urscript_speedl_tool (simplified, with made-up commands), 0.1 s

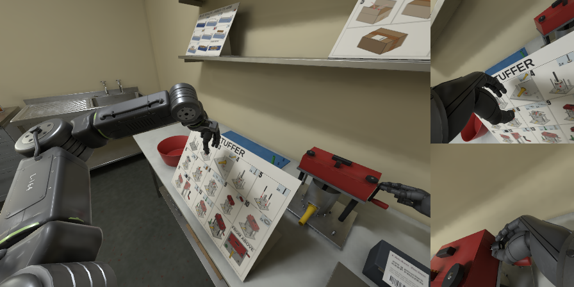R 582 393 352, -57 29 77, 82 21 52, 15, tips 14 24 104, 20 51 105, 5 53 107, -9 36 47, -18 35 42. L -14 278 424, 0 100 -1, -50 -1 -87, 36, tips 13 -15 104, 20 -64 106, 5 -64 105, -8 -34 55, -18 -33 50. Base. Head 30 31. Camera 600, 0 52 85, 100 0 0

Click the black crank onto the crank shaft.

right: speedl(in_tool([0.000, 0.000, 0.000, 0.00, 0.00, 0.00]), a=5)
right: rq_move(200)
right: set_thumb([0.003, -0.010, 0.002])
right: set_index([0.001, 0.013, 0.001])
right: set_middle([0.000, 0.010, 0.003])
right: set_ring([0.000, 0.000, 0.000])
right: set_little([0.000, 0.000, 0.000])
left: speedl(in_tool([0.000, 0.000, 0.000, 0.00, 0.00, 0.00]), a=5)
left: rq_move(139)
left: set_thumb([0.000, 0.000, 0.000])
left: set_index([0.000, 0.000, 0.000])
left: set_middle([0.000, 0.000, 0.000])
left: set_ring([0.000, 0.000, 0.000])
left: set_little([0.000, 0.000, 0.000])
set_base([0.000, 0.000, 0.00])
set_head([0.00, 0.00])
